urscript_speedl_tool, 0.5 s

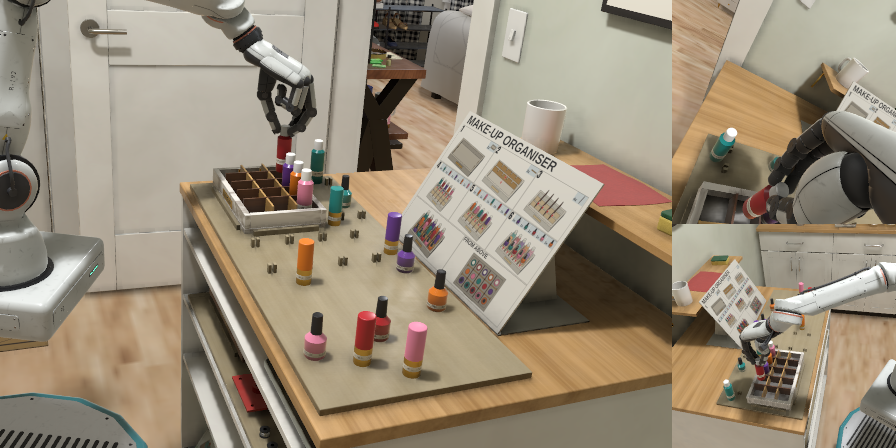R -71 489 1624, 2 100 0, 100 -2 3, 10, tips 22 50 176, 34 81 178, 9 83 177, -15 61 80, -31 59 73. Camera 668, 3 40 92, 100 -8 0

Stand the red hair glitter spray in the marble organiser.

speedl(in_tool([0.003, -0.004, 0.057, 0.01, -0.01, 0.00]), a=5)
rq_move(255)
set_thumb([0.000, 0.000, 0.000])
set_index([0.000, 0.000, 0.000])
set_middle([0.000, 0.000, 0.000])
set_ring([0.000, 0.000, 0.000])
set_little([0.000, 0.000, 0.000])
